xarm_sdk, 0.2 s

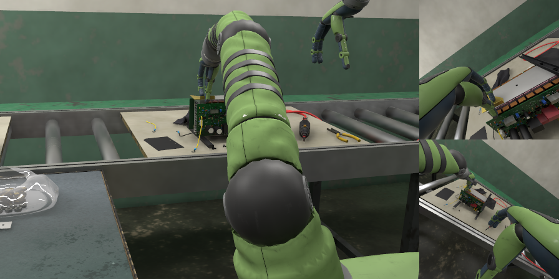R 578 -152 1042, 0 0 -100, 100 0 0, 118, tips 15 -28 141, 23 110 144, 6 110 144. L 939 60 896, 28 0 -96, -96 0 -28, 16, tips 15 -25 147, 23 -56 143, 6 -56 144. Camera -541 515 1184, 92 -29 -27, -30 -95 3
right.set_servo_cartesian([578.3, -151.5, 1042.4, -179.9, 0.0, 90.0])
right.set_gripper_position(850)
right.move_thumb(15.1, -27.7, 140.8)
right.move_index(23.1, 110.2, 143.8)
right.move_middle(6.2, 110.4, 143.8)
left.set_servo_cartesian([939.1, 59.5, 896.3, -163.5, 0.2, -90.0])
left.set_gripper_position(114)
left.move_thumb(14.8, -25.2, 146.6)
left.move_index(23.0, -56.1, 143.4)
left.move_middle(5.7, -56.0, 143.5)

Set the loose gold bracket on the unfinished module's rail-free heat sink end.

right.set_servo_cartesian([578.4, -151.5, 1042.3, -179.9, 0.0, 90.0])
left.set_servo_cartesian([939.2, 59.3, 900.2, -163.5, 0.2, -90.1])
left.move_thumb(14.7, -25.3, 146.6)
left.move_index(23.5, -56.2, 143.4)
left.move_middle(5.7, -56.4, 143.5)
